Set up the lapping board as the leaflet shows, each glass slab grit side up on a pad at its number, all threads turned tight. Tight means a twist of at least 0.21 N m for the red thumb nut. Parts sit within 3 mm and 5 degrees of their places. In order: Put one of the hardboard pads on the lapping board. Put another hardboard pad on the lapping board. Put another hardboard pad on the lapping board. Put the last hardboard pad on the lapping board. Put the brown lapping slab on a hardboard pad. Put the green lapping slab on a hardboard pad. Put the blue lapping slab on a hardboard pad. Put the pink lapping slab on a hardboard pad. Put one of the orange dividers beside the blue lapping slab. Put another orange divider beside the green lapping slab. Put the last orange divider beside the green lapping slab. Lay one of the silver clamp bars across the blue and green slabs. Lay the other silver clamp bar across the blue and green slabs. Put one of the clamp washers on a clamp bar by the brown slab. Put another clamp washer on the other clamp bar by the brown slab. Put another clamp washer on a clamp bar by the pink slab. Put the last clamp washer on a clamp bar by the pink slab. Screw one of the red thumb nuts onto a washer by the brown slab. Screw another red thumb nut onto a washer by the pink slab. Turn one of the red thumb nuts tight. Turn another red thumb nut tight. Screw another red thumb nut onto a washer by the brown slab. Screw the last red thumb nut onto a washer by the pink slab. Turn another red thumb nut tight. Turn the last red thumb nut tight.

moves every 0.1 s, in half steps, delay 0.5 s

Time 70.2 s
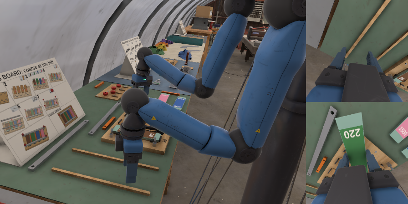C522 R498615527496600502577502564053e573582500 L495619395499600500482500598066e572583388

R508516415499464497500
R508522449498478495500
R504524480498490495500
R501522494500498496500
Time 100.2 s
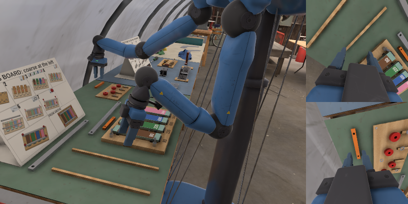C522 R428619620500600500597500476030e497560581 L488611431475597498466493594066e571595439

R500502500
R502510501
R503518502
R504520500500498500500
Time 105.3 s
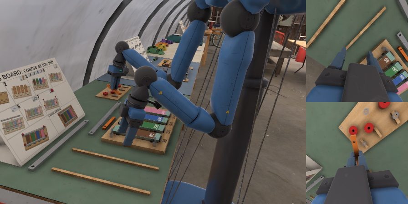C522 R462615560482598501564511576013e543593549 L488611431475597498466493594066e571595439

R555500400503450502500
R549502413502454501500
R537502434501466498500
R522500457501478498500
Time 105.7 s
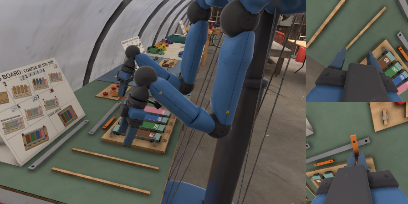C522 R476615536479598496527509596013e558595546 L488611431475597498466493594066e571595439

R510500478
hold
R501500498500498500500
hold
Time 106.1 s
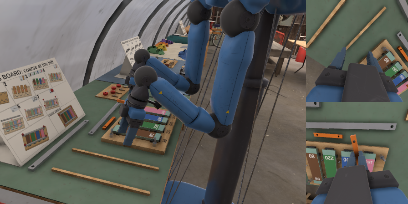C522 R486615518480598493495507600013e564595548 L488611431475597498466493594066e571595439

hold
B499503494
B496512481
B492523465
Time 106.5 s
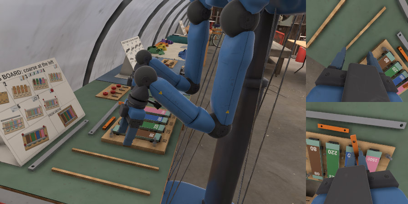C522 R487615515481598492490507599013e563595548 L488611431475597498466493594066e571595439

B489533451
B488539441
B487542437
B487540438
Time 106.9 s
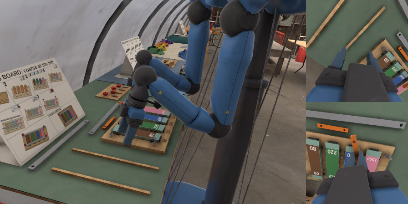C522 R489615516481598492492507599013e566595547 L487611432475597498468493595066e570595437

B489536444
B492529455
B494519470
B497508486
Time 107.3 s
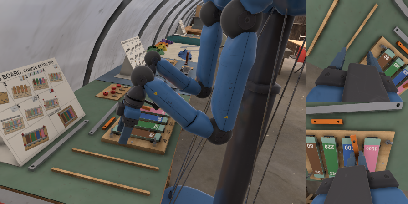C522 R500614515479598496509506599013e581595533 L484611433475597503485493599066e567595425

hold
hold
hold
hold
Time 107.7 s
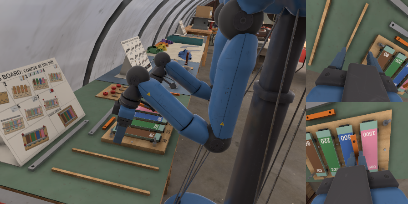C522 R508614514479598499523506597013e591595521 L481611434476597507498493600066e562595415

hold
hold
hold
hold
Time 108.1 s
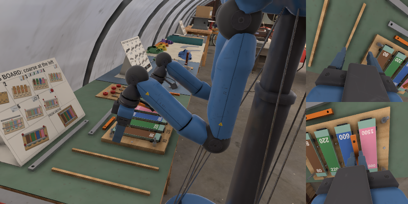C522 R509615515479598498523507597013e592595520 L481611436476597506499493600066e562595415

hold
R500490500e500492500 L500492500e500492500
R501476498e500476500 L501476498e500476500
R500460500e500462500 L500460500e498462499
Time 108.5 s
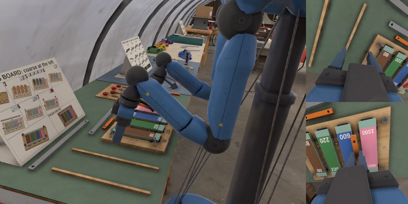C522 R509615514479598499523506597013e591595520 L481611435476597507499493600066e562595415

R500450500e496458500 L500450500e495458502
R500448500e494458499 L500448500e495458502
R500456500e498458499 L500454500e497458501
R500458500e500458500 L500458500e500458500
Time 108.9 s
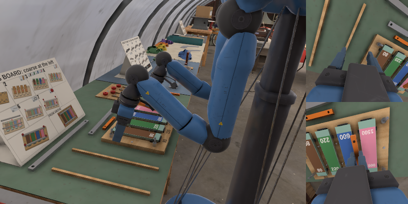C522 R509612514479598499523506597013e591592520 L481608435476597506499493600066e562592415

R500462500e502458501 L500464500e503458499
R500474500e507462499 L500474500e508462498
hold
hold
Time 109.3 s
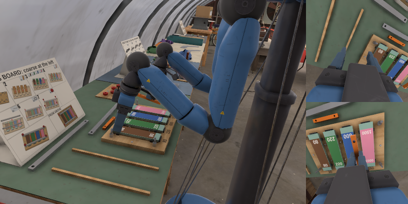C522 R509601514479598499523506597013e591583520 L481598435476597506499493600066e561583415

hold
hold
hold
R502510501500500496500
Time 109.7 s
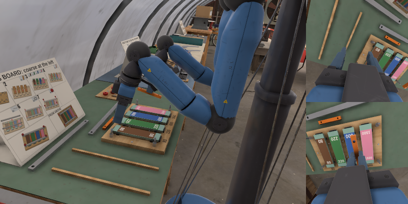C522 R509596514479598499523506597013e592576520 L481592435476597506499493600066e562576415

R503524499500500491500
R503546499502500485500
R504564500502502480500 L500500500
R503572502501502478500
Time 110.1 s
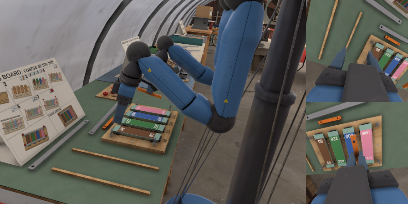C522 R509596514479598499523506597013e591576520 L481592435476597506499493600066e562576415

R503566502500500479500
R503550499501500487500
R503532499
R502520501
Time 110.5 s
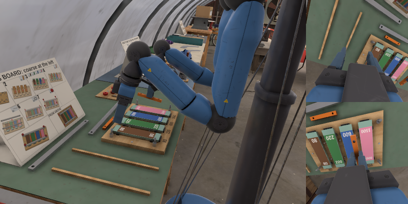C522 R510606514490600500525503597013e590576520 L481592435476597506499493600066e562576415

R500514500
R500512500
R500512500
hold
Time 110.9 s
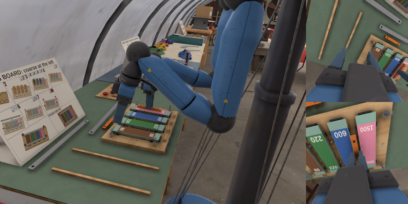C522 R510618514501600500525500597013e587576520 L481592435476597506499493600066e562576415

hold
hold
hold
hold
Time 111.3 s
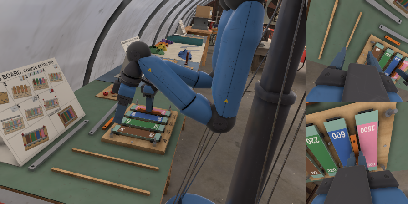C522 R510621515500600500525500597013e588576520 L481592435476597506499493600066e562576415

R500502500
R498506499
R498508499500498500500
R498508499
R500508500
R500508500
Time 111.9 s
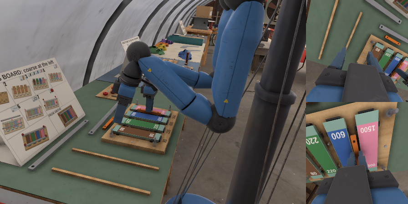C522 R510621515500600500525500597013e588576520 L481592435476597506499493600066e562576415

hold
hold
hold
R500500500500500500510
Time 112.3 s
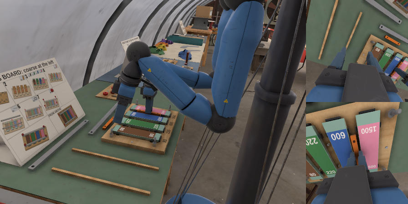C522 R510623514500600500524500597013e588576520 L481592435476597506499493600066e562576415

R500500500500500500509
hold
hold
hold
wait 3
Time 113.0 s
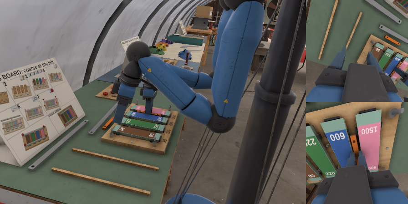C522 R510624515500600500524500597013e588576520 L481592435476597506499493600066e562576415

R502486501
R503476506500500500508
R514478533
R526486565
R537494594
